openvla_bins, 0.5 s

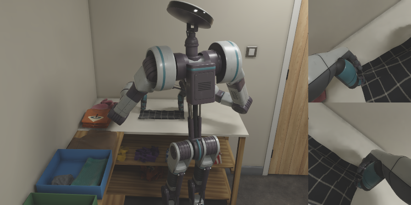R 218 47 2304, 0 99 14, 0 -14 99, 27, tips 22 34 154, 30 81 154, 6 82 154. L -87 42 2322, -1 99 13, -4 13 -99, 26, tips 21 -34 153, 30 -81 154, 6 -81 154. Base. Camera 1815, 0 -91 -41

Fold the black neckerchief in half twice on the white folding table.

129 110 141 142 128 128 58 128 128 128 128 128 128 128 128 128 129 111 138 141 128 127 56 128 128 128 128 128 128 128 128 128 128 128 128
